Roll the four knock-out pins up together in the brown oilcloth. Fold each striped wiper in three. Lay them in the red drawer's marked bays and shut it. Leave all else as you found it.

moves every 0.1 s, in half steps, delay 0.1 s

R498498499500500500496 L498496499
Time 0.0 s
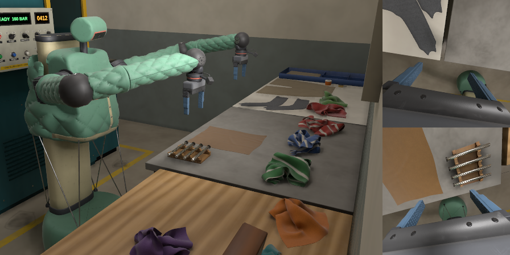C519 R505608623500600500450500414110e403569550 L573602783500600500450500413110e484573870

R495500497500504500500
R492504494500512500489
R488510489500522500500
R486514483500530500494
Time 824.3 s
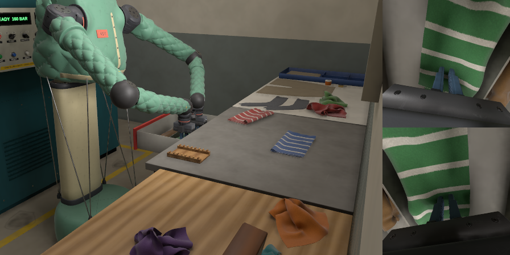C519 R493683714500600500589500455013e432587612 L511683748500600500411500545012e502584866

R512500492500500500496 L510498493
R514500490500500500509 L514498491
R514498491 L512498492
R514498490 L512496492
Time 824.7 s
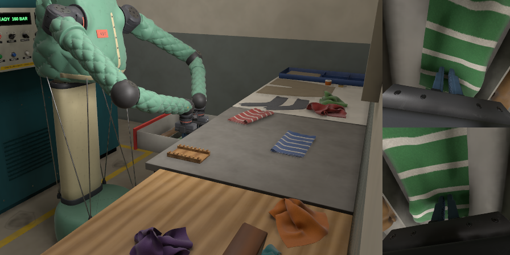C519 R496683713500600500589500455008e432587612 L513683747500600500411500545012e503585864

R512500492 L510498493
R508498493 L509498495
R505498496 L505498496
hold
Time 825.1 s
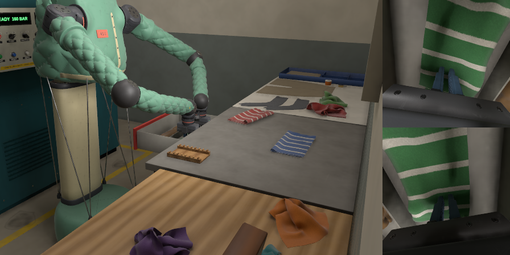C519 R498683711500600500589500455012e433586612 L516683745500600500411500545012e504585863

hold
hold
R499490498 L498490501
R499480498499500498500 L498480501499500498500
R498470499498500494500 L496468501499500496500
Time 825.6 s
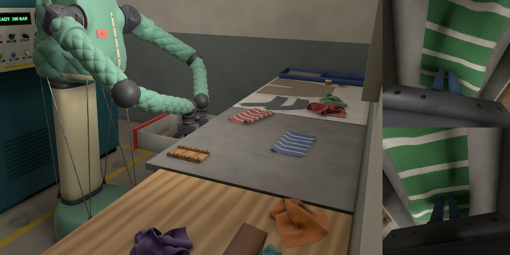C519 R499682711500600500589500455012e433586611 L516682745500600500411500545012e504584863

R496462499498502494500 L496462501498500494500
R496458501498500494500 L496458499498500494500
R498458501498500494500 L496458499498500494500
R498450501496500493500 L496450499496500493500
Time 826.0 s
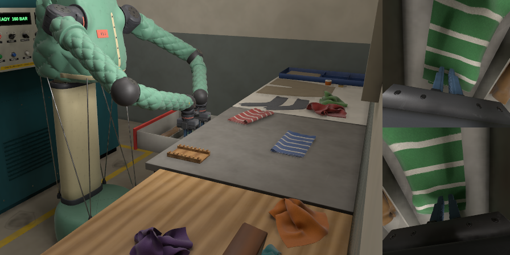C519 R499675711504600499589496455012e433583609 L516675745503600499411504545012e504581866

R499440498496500493500e512470492 L498440501496500493500
R499432498495500491500e514464490 L500432500495500491500
R498432499495500491500e512466490 L499430498495500491500
R498432499495500491500e512468492 L498430499495500491500
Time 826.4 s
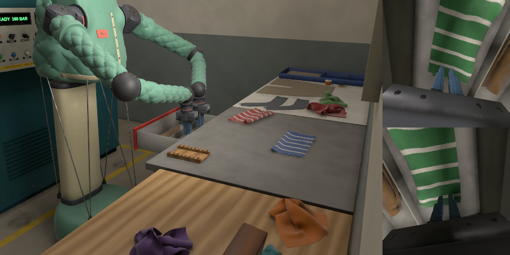C519 R499663711510599496589489455012e435576606 L516663745509599495411510545012e504576870

R499434498495500491500 L498434499497500490500
R499446498496500493500 L500448500498500492500
R500464500 L499464498498500494500
R498482501499500498500 L498482499
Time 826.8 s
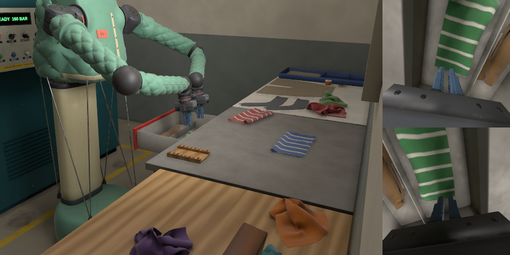C519 R499652711515599493588483455012e436570604 L516652745515599493412517545012e504572873

L498492499
hold
R498498499
R499496498 L498494499
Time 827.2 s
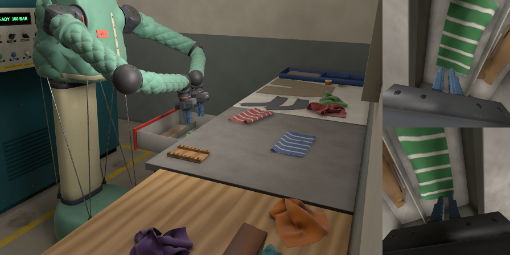C519 R499650711516598493588483455012e436570604 L516650745516598493412517545012e504572873

R503484495499500496500 L503484495499500498500
R509470489498500494500 L509470489496500495500
R516454483496500493500 L516454483495500491500
R522442476495500491500 L522442476495500489500
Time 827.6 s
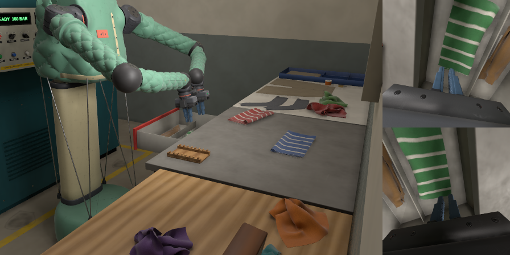C519 R501647709518598492587480456012e436568603 L518647744518598491413520544012e505571873

R529440470495500489500 L530438470495500489500
R539446463495502489500e505462488 L539446463495500491500
R554460452495502491500e505462488 L557460453495500491500
R568472443496502493500 L571472445498502492500
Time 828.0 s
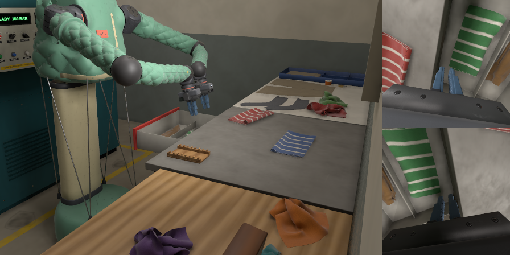C519 R510635701526596487585471456012e437558599 L527635736525596487415528543012e509570868

R574480440496502495500 L577480443498502494500e533510444
R577480439498502492500 L580480440498502494500e534508439
R574480442498500492500 L579480442496502493500e529510439
R574480440498500492500 L578478440496502493500e529512437
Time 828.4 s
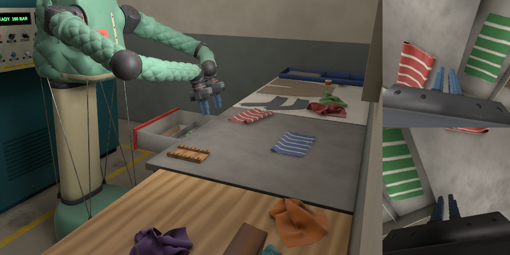C519 R524632690529595485584468456012e436555598 L542632725528595485416532544012e513571860

R574480440496502495500 L576480441496500493500
R577480437496502495500 L579480438496500493500
R575486437498502494500 L577486437498500492500
R570490435498500492500e508492506 L572490436498502494500
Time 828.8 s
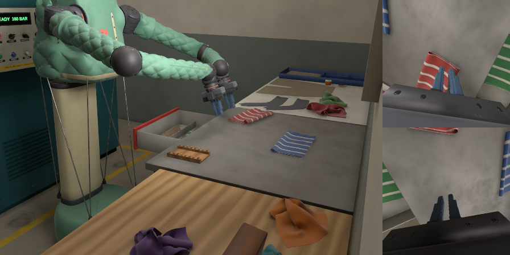C519 R542629676532593483582464456012e437551597 L560629711532593483418537544012e520573845

R571494430498500492500e511492509 L571494430498502494500
R568496429496500495500 L571494430496500495500
R568498429496500495500 L568498429496500495500
R571496430498500494500 L570498428496500495500
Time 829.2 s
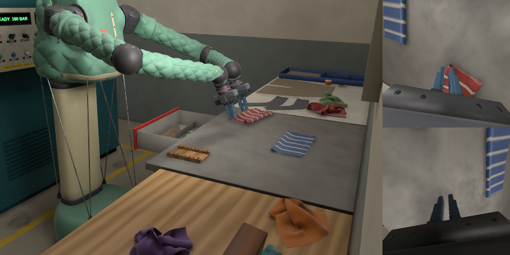C519 R557629661535592481581460456012e438549598 L576628696535592481419539544012e524575829

R569496431498500494500e519506521 L568498429498500494500
R570498428498500494500e522504525 L570498428498500492500
R568498429498500494500e526506530 L568498429
R566498429496500495500 L567498431498500494500
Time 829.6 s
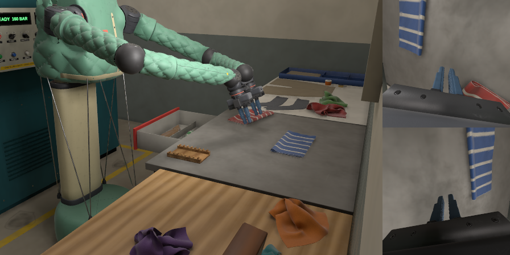C519 R572629647538590480579457457012e441548600 L590629682537591480421543543012e528576813

R568498429496500495500 L570496428496500495500
R567500431498500494500 L569498431496498495500e508496397
R562502437498500494500 L563502439498498494500e505494400
R558506444496500495500 L558506444498500492500e502496403
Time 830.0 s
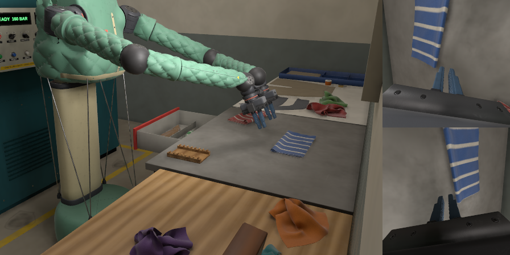C519 R586630632541589479578454458012e445550606 L605630667540589479421545542012e530574795

R550514457496500495500 L549514456
R544518467 L544516466496500495500
R541520471499500496500 L541520471
R538520474498500494500 L540522473499500496500
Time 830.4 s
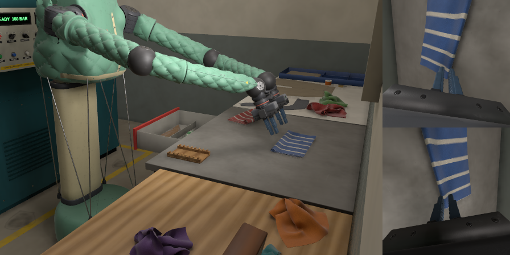C519 R596633625542588478577452458012e450552612 L614633660542588477423548542012e529574785

R528516477 L530516476499500496500
R518510484 L518510484
L506502494
R498498501 L499498498
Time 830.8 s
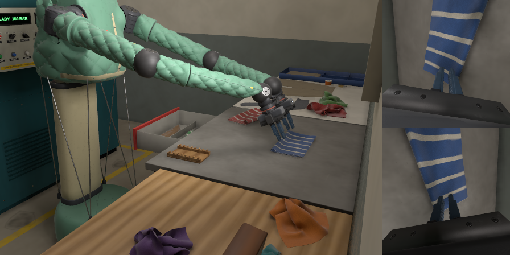C519 R602637621544587477576450459012e454555620 L620637655543587476424549541012e528574776

hold
hold
R499500498499500498500 L501500498499500498500
R505504496 L505506494499500496500
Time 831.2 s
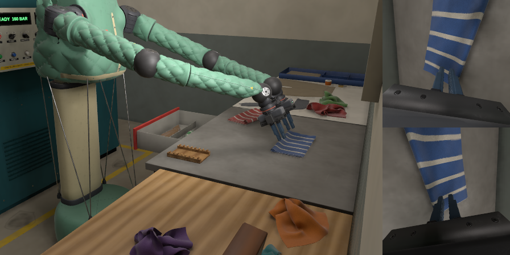C519 R602637621544587477576450459012e454555620 L621637656544587476424550541012e528574776

R510510493497500497500 L508512491499500496500
R513514494496500495500 L511514488498500494500
R513516494496500495500 L514514490498500494500
R510512493498500494500 L511514488496500495500
